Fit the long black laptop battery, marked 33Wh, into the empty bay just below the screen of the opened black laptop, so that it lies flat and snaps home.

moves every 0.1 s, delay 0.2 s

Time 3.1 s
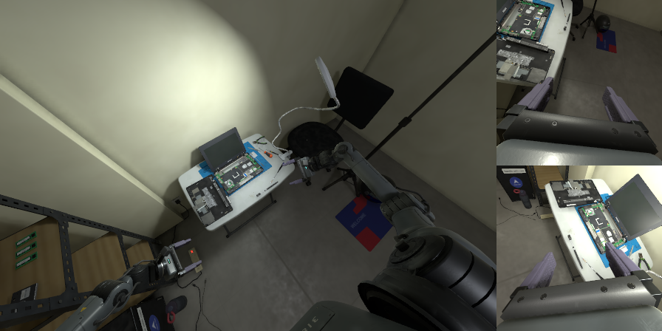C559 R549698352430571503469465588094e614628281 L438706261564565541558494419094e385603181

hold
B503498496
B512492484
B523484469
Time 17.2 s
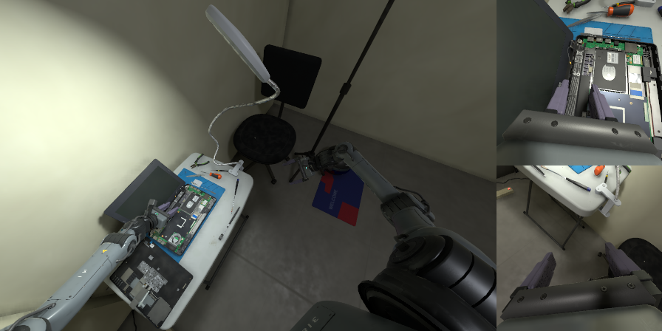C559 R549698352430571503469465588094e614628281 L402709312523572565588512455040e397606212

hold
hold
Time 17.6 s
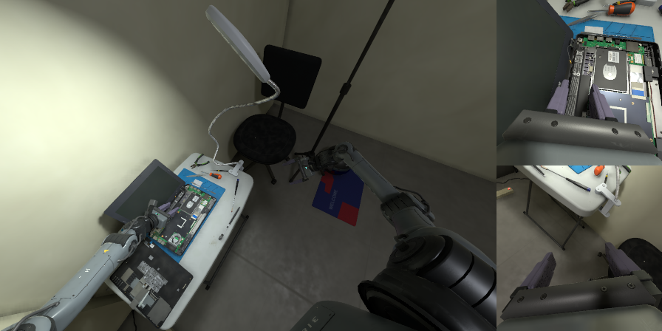C559 R549698352430571503469465588094e614628281 L402710312523572565588512455045e398606213

hold
L499500501
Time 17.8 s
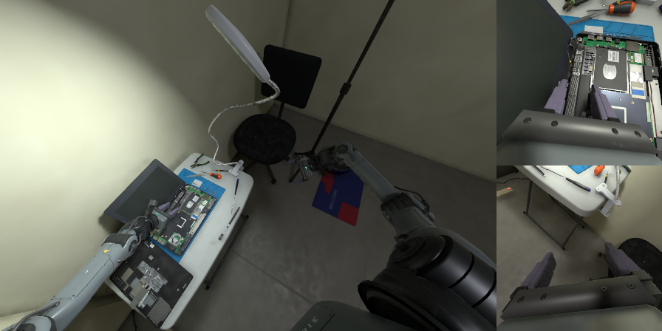C559 R549698352430571503469465588094e614628281 L402710312523572565588512455045e398606213

hold
hold
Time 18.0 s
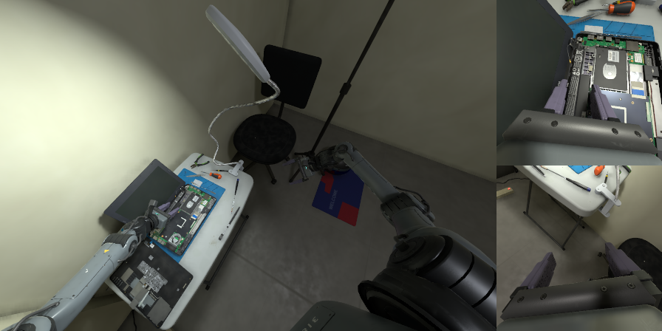C559 R549698352430571503469465588094e614628281 L402710312523572565588512455045e398606213

hold
L501494499
L502489499
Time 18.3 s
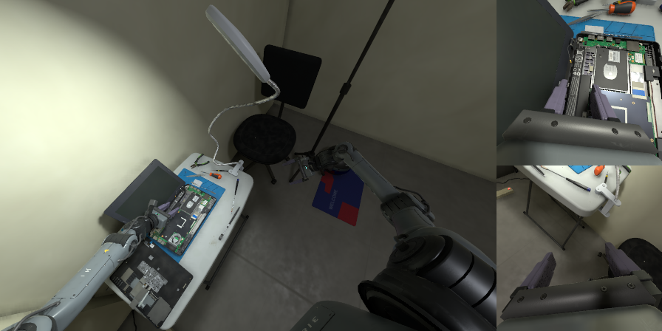C559 R549698352430571503469465588094e614628281 L402710312523572565588512455045e398606213

L505491498498500496500
L510496496496500491500
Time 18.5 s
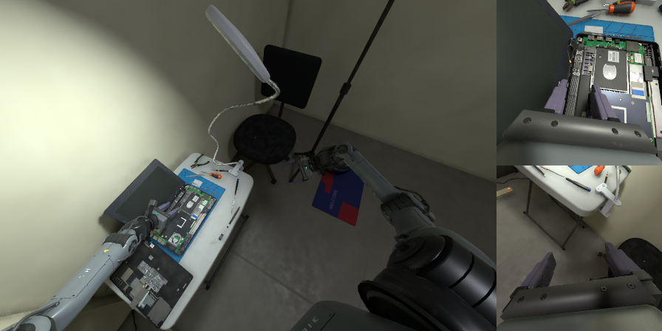C559 R549698352430571503469465588094e614628281 L402708312523572565588512455045e396604212

L510500497496500492500
L506503498497500495500
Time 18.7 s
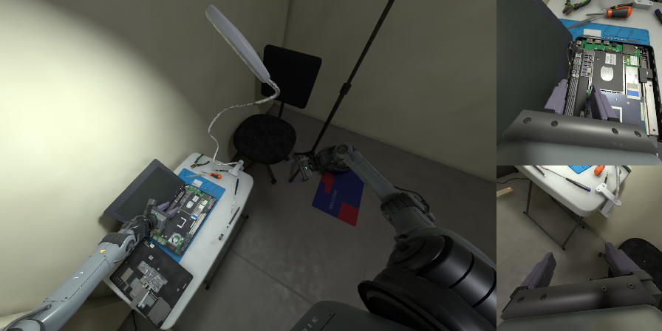C559 R549698352430571503469465588094e614628281 L404707311528573563589505455045e396604212

L503505499
L501506500
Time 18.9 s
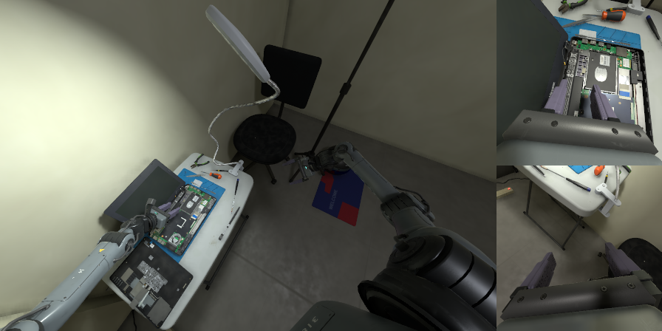C559 R549698352430571503469465588094e614628281 L405707310530573561589501455045e396604212

L501507500
L501509499
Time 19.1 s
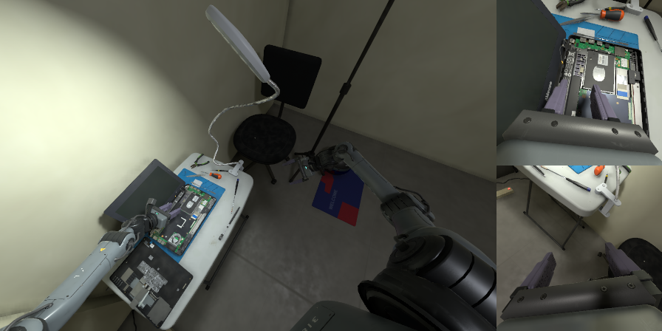C559 R549698352430571503469465588094e614628281 L406708310531573561589500455045e397605212

L501512499
L501513499
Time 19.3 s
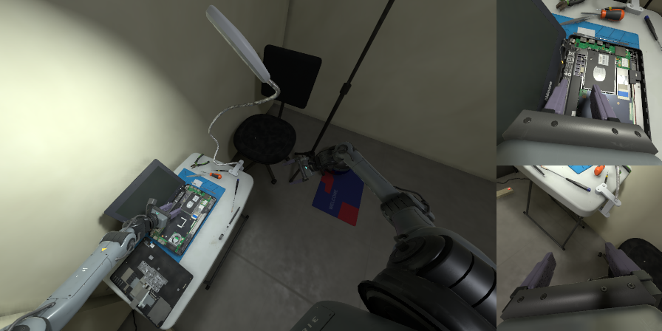C559 R549698352430571503469465588094e614628281 L406709310531573561589500454044e397605212

L501514499
hold
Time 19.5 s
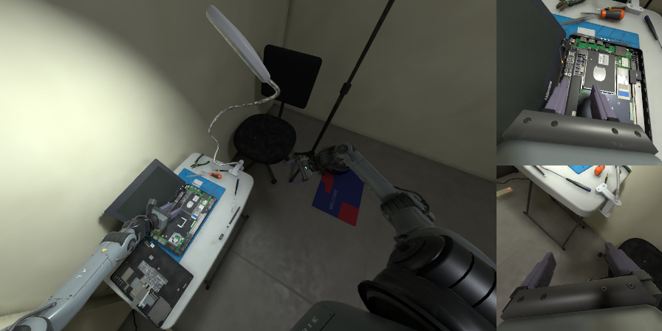C559 R549699351430571503469465588094e614628281 L406709310531572562589501454044e397606212

hold
L501507499
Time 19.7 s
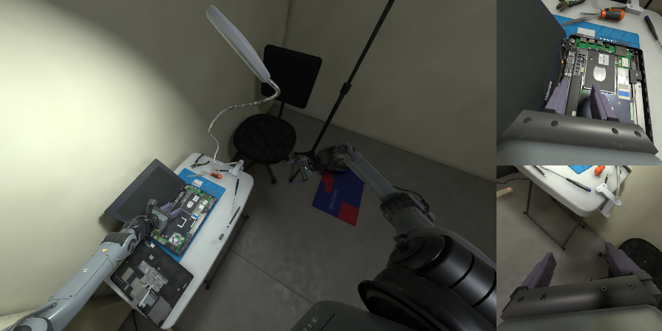C559 R549699351430571503469465588094e614628281 L406709310531572562589501454043e397606212

L501500499497500499540
L501489497498500499540
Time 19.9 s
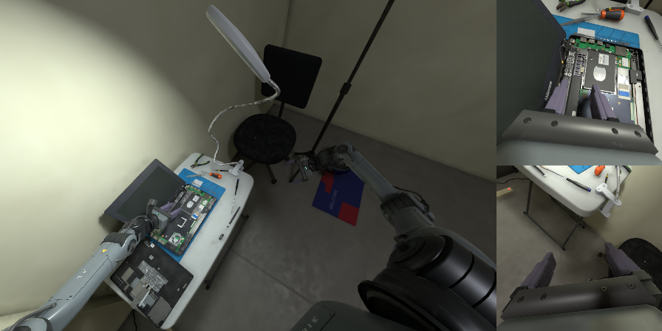C559 R549698352430571503469465588094e614628281 L406709310531572562589501455044e397605212

L502477495499500500540
L501469489500500500540
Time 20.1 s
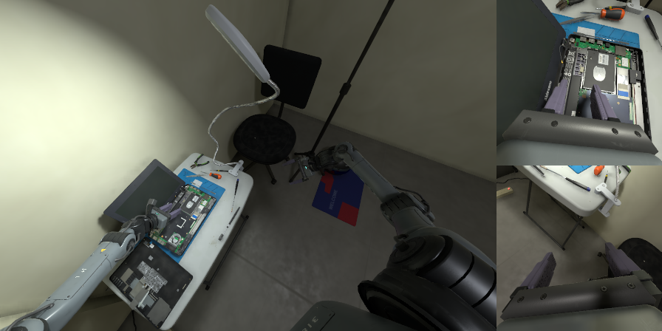C559 R549698352430571503469465588094e614628281 L406705309531573561589500455052e395603211

L503466484500501499535
L503465480
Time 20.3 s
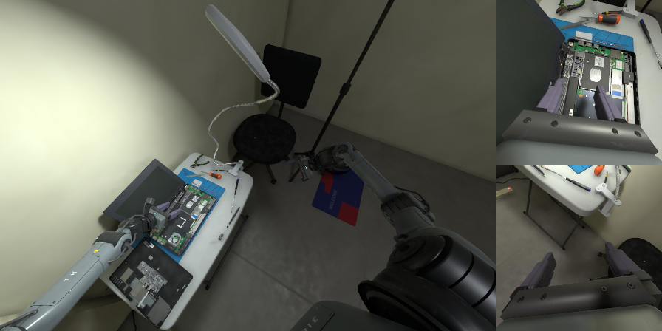C559 R549698352430571503469465588094e615628281 L406698306531573561589500455080e391598208

L503466479500500500500
L503473483
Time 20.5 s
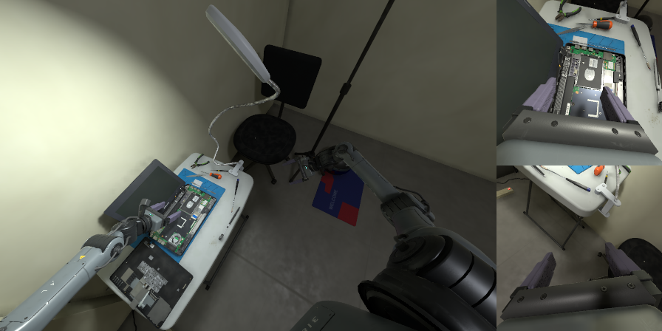C559 R549698352430571503469465588094e614628281 L407692303531573561589500454085e387592202

L503482489
L502492495
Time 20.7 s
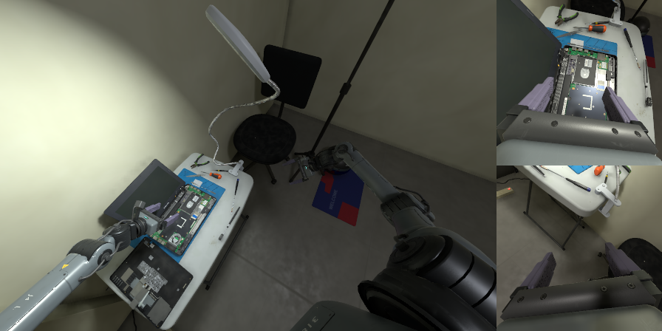C559 R549698351430571503469465588094e614628281 L408685298531573561589500455094e384587197

hold
L500500500
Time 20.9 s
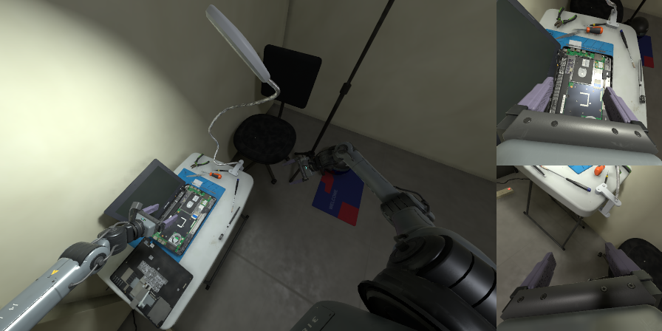C559 R549698352430571503469465588094e614628281 L408684298531573561589500455094e383585195

hold
hold
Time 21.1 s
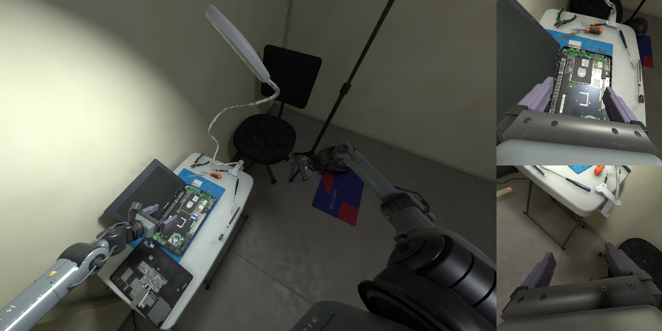C559 R549698352430571503469465588094e614628281 L408683298531573561589500454094e383585195

hold
hold
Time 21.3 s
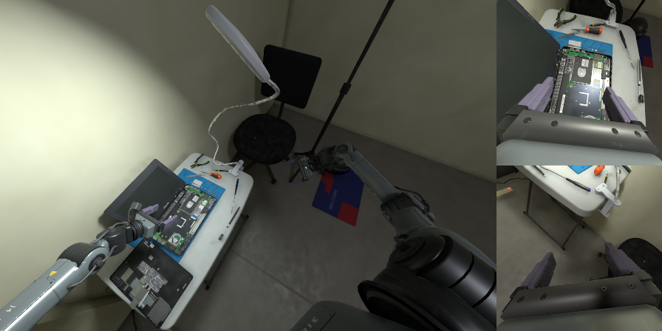C559 R549698352430571503469465588094e614628281 L408683298531573561589500454094e383585195

hold
hold
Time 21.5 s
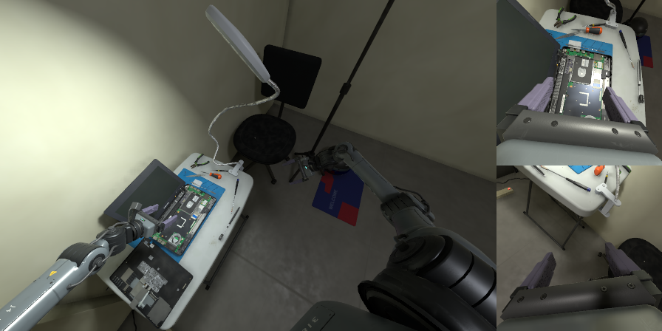C559 R549698352430571503469465588094e614628281 L408683298531573561589500454094e383585195

hold
hold
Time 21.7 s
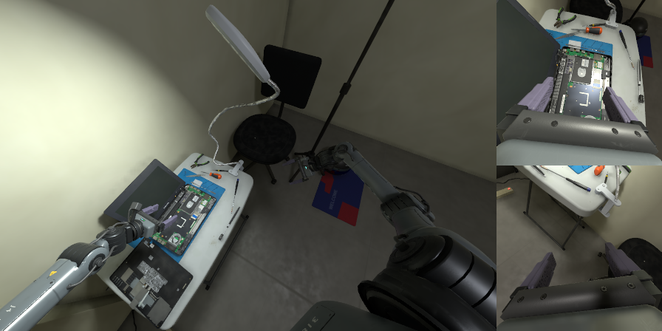C559 R549698352430571503469465588094e614628281 L408683298531573561589500454094e383585195

done
